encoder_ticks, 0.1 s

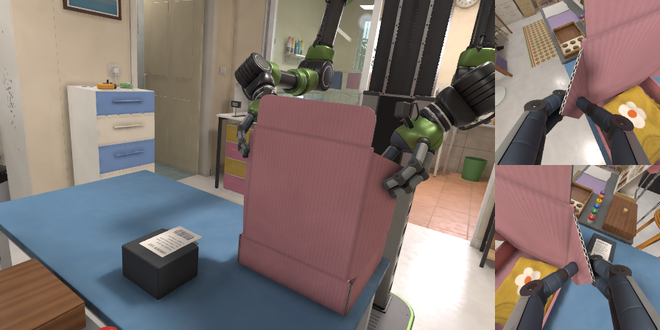R joints 3 10 85 45 -81 39, 653 -150 1020, 69 16 -71, 43 -88 22, 0, tips 0 -7 144, 12 8 146, -12 9 147. L joints 3 10 85 45 -81 38, 655 150 1020, 69 -16 -71, -43 -87 -22, 0, tips 0 6 144, 12 -8 147, -12 -10 147. Torso joints 822. Base. Camera 1237 244 1188, -79 -54 -28, -58 81 8
2087,2163,3016,2561,1121,2486,0,0,-7,144,12,8,146,-12,9,147,2087,2166,3012,2560,1122,2481,0,0,6,144,12,-8,147,-12,-10,147,822,0,0,2048

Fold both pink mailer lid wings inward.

2054,2116,3060,2565,1225,2589,0,0,-2,142,12,-1,142,-12,-6,140,2054,2118,3057,2564,1228,2582,0,0,0,142,12,2,142,-12,4,140,822,0,0,2048
